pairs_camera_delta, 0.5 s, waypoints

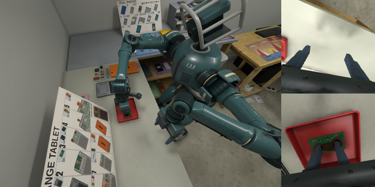R -91 96 746, 1 61 79, 25 77 -59, 32. L 98 175 575, -21 68 70, 41 71 -57, 86. Base. Camera 1516, -1 -61 -79

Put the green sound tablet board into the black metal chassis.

R: position x=-3 y=-27 z=-25 rotation rx=+0.2 ry=-0.1 rz=-0.5 | L: position x=+0 y=+0 z=+0 | base forward=+0 left=+0 turn_left=+0.0
